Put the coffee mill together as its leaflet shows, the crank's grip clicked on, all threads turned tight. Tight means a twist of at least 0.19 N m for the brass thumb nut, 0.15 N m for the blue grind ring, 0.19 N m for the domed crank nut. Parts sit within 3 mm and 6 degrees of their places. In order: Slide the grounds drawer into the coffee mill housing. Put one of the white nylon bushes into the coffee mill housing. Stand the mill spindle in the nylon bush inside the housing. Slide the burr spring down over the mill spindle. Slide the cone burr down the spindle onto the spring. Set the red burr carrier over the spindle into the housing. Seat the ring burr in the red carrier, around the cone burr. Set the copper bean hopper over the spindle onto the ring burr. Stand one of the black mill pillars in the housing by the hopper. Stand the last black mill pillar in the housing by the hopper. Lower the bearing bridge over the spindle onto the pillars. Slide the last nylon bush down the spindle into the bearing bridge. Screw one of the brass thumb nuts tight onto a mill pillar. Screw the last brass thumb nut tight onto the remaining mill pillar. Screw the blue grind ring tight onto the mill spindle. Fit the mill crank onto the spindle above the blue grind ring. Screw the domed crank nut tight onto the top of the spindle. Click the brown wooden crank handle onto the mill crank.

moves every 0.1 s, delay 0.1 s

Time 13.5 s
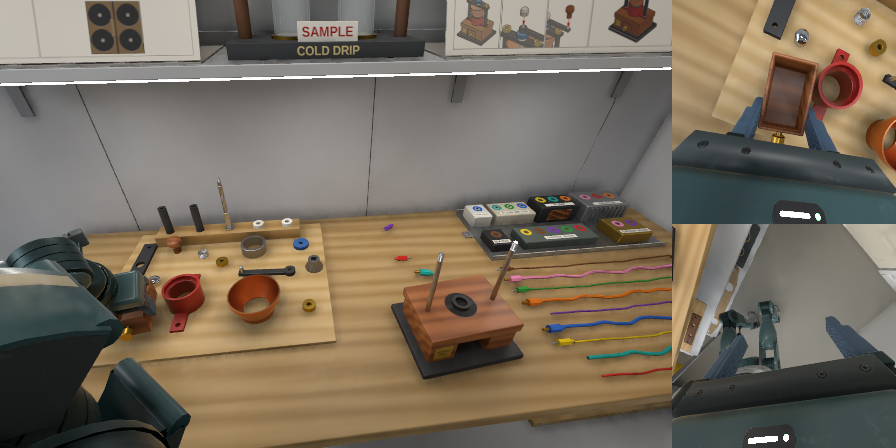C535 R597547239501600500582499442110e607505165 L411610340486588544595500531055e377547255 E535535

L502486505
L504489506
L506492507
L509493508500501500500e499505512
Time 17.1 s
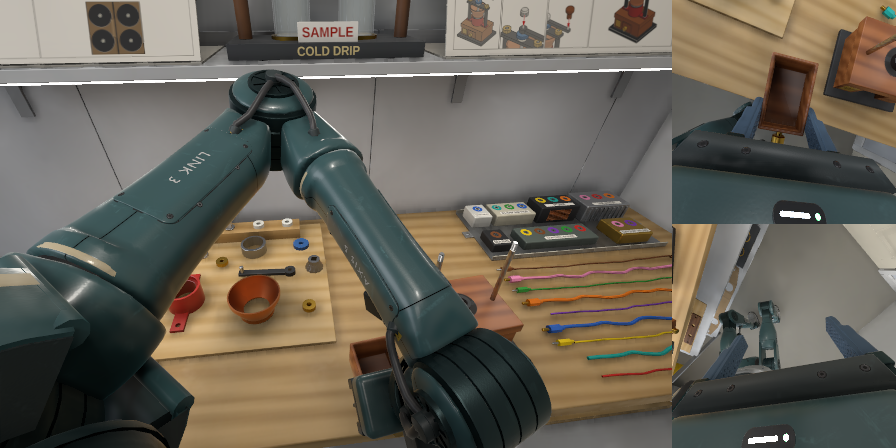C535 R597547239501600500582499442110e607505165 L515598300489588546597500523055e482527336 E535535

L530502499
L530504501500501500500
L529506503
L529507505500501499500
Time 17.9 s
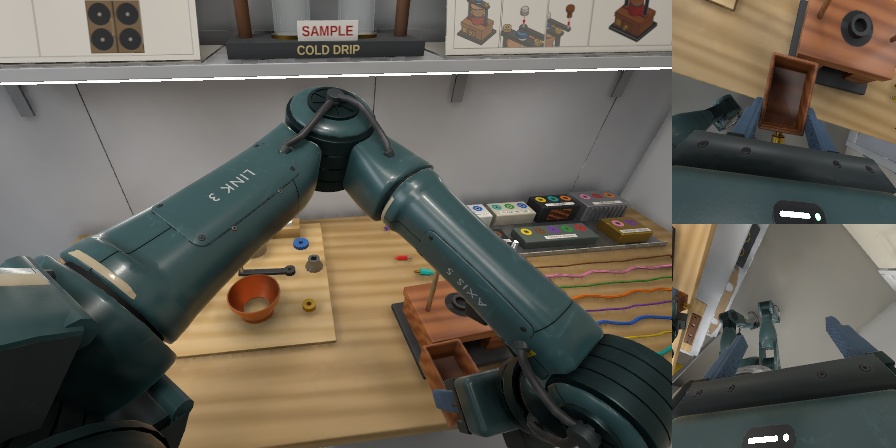C535 R597547239501600500582499442110e607505165 L542603303489588546598501522055e498531328 E535535

L528509508
L526508507
L523507506500501499500
L519507505
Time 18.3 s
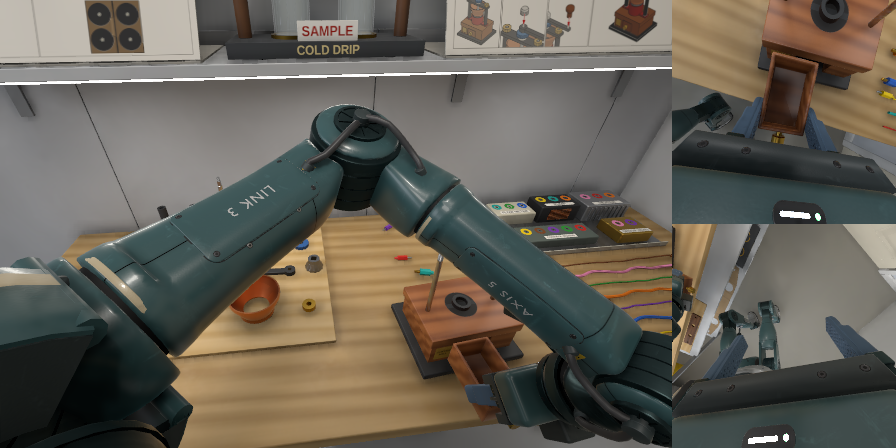C535 R597547239501600500582499442110e607505165 L552606305489588546598501521055e502533325 E535535

L515507505500501500500
L511508503
L506509502
L503509501
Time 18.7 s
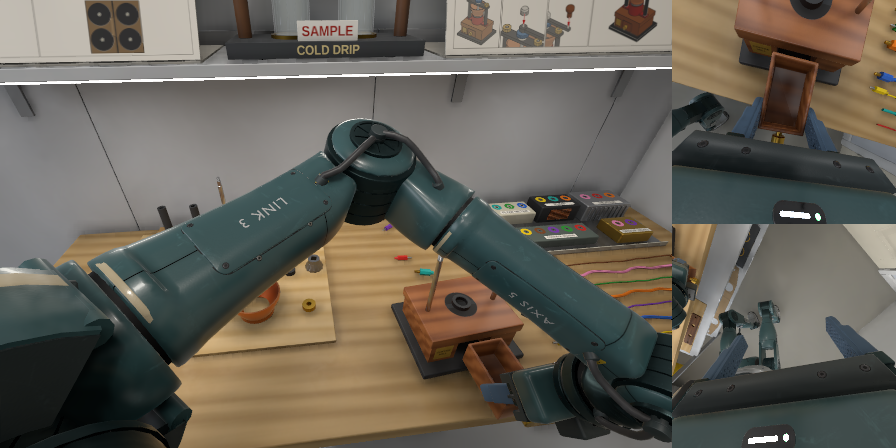C535 R597547239501600500582499442110e607505165 L558610307490588546598501520055e506537322 E535535

L501508500
L500506499
L500504500
L500502500
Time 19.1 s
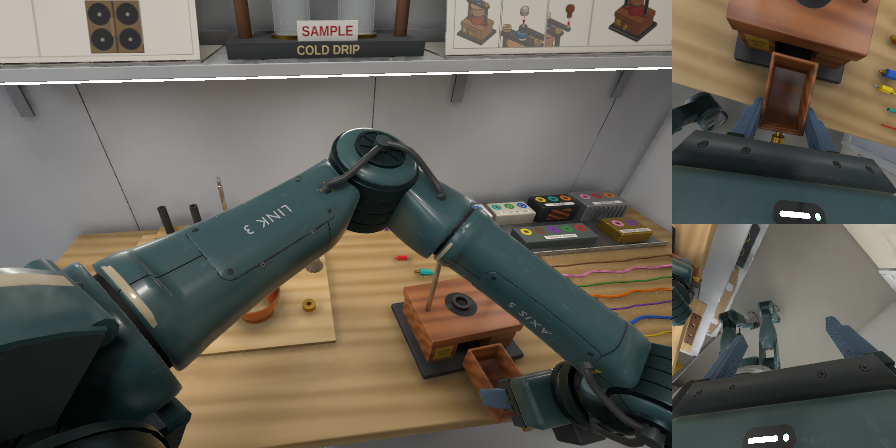C535 R597547239501600500582499442110e607505165 L558612307490588546598500520055e506538322 E535535

hold
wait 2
L499501501
L499502503
L499503504
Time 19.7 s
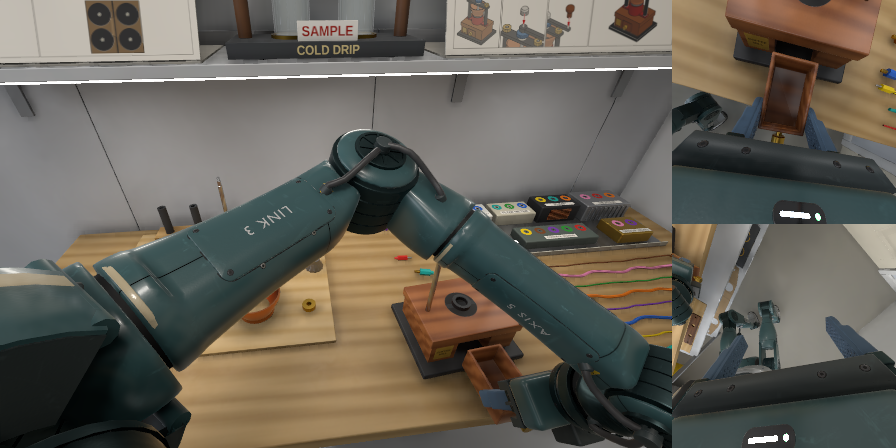C535 R597547239501600500582499442110e607505165 L558613307490588546598500520055e506538322 E535535

L500504504
L500504504
L499503504
L499502505
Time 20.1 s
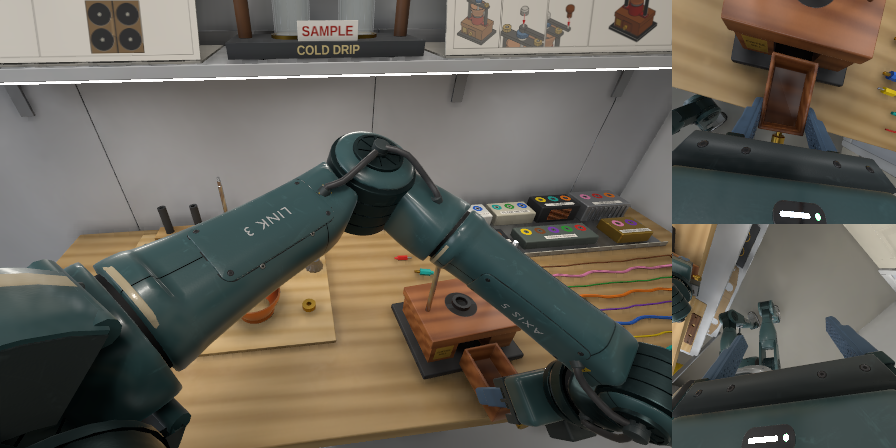C535 R597547239501600500582499442110e607505165 L558615309490588546598500520055e505539323 E535535

L499501505
L499500505
L499500505
L499500506
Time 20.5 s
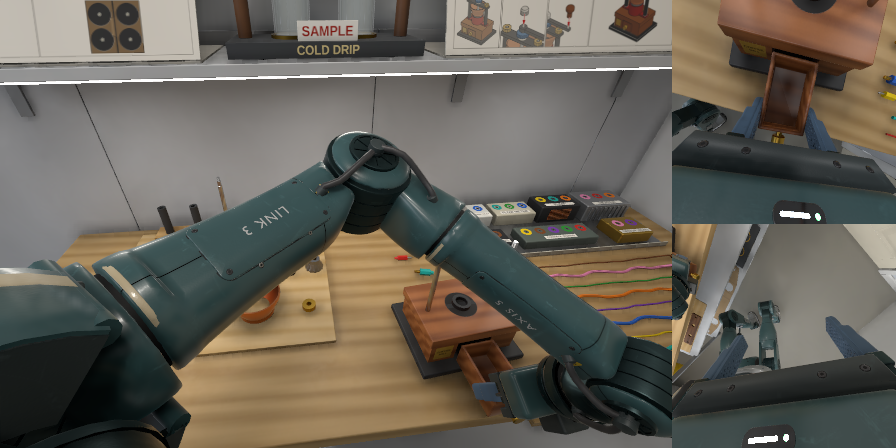C535 R597547239501600500582499442110e607505165 L558615311490588546598500520055e504539324 E535535

L499500506
L499500505
L499500505
L498501505
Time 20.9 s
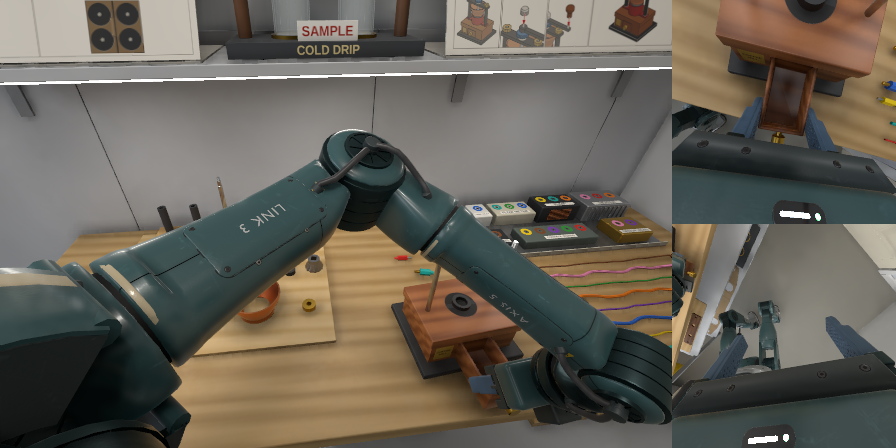C535 R597547239501600500582499442110e607505165 L557615313490588546598500520055e503539324 E535535

L498501505
L499501505
L499501506
L499501506
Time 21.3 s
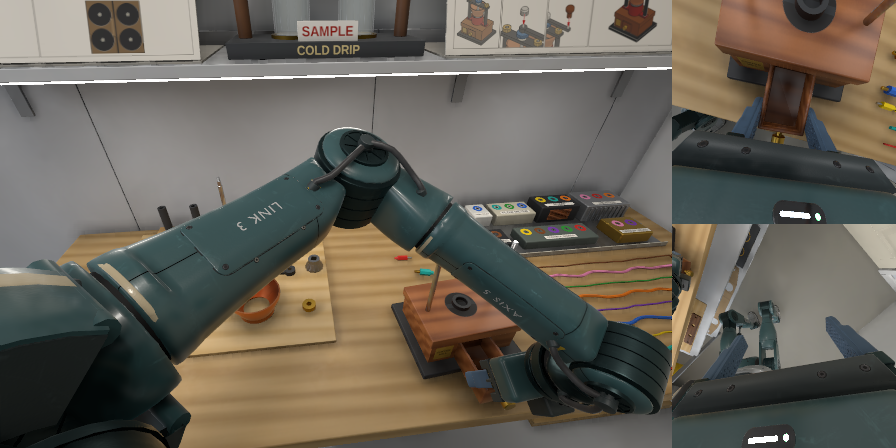C535 R597547239501600500582499442110e607505165 L557615316490588546598500520055e502539326 E535535

L499501505
L499501505
L498501506
L498501506
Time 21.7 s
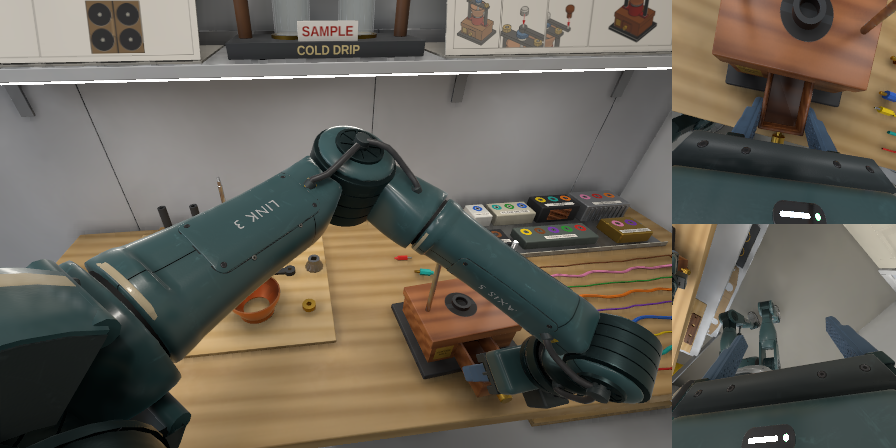C535 R597547239501600500582499442110e607505165 L557615318490588546598500520055e501539326 E535535

L498501506
L499501505
L499501505
L499501506
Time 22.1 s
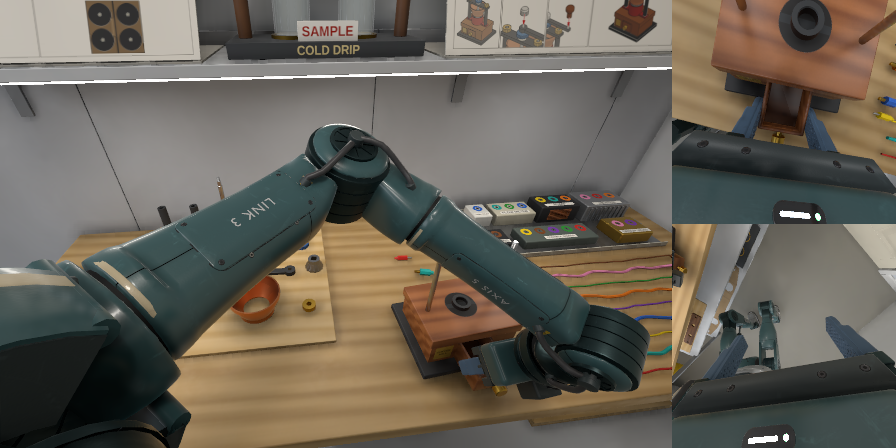C535 R597547239501600500582499442110e607505165 L556615320490588546598500520055e500539327 E535535

L498502506
L499502505
L499502502
L500501499
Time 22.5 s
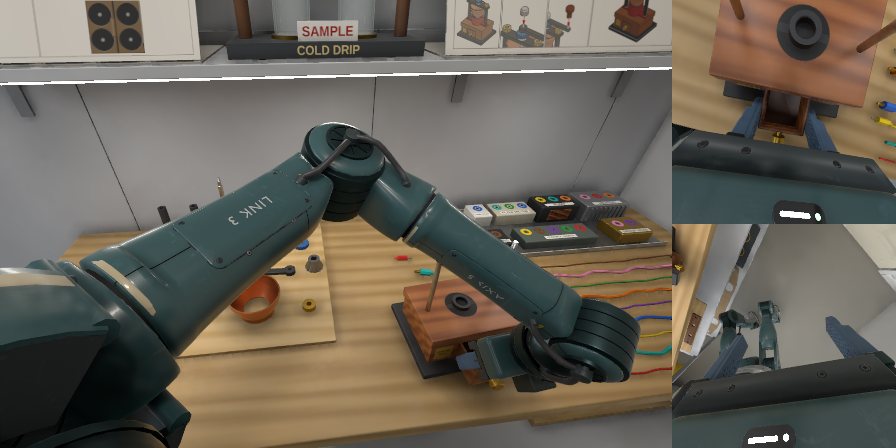C535 R597547239501600500582499442110e607505165 L556615322491588546598500520055e499539328 E535535

hold
hold
hold
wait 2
L499501499499500500513
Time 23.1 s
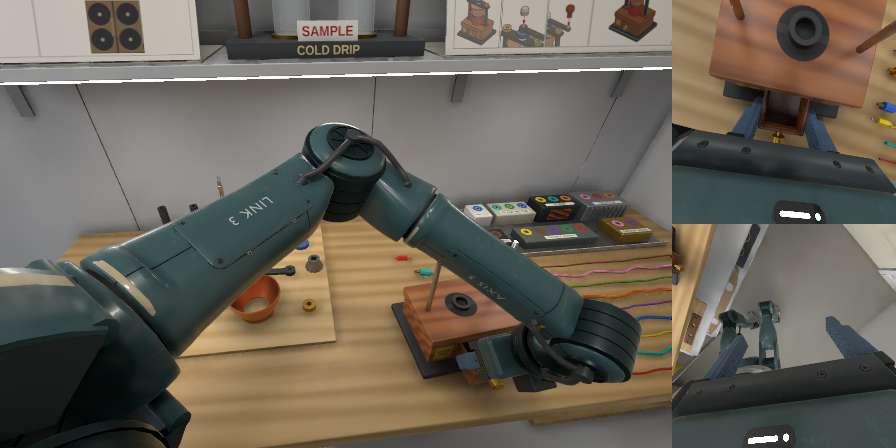C535 R597547239501600500582499442110e607505165 L556615322490588546598500520055e499539328 E535535

hold
L500501500500500500500
hold
L501500498
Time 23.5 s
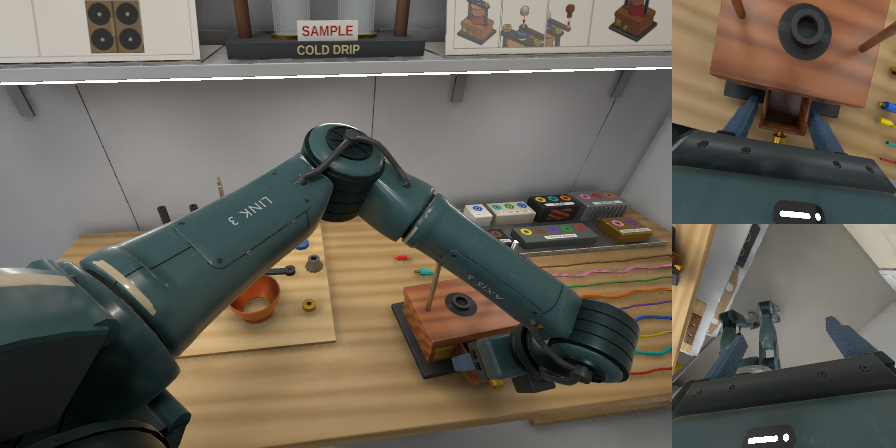C535 R597547239501600500582499442110e607505165 L555615322490588546598500520068e499539328 E535535

L501500494
L502501487
L504501480
L505501480
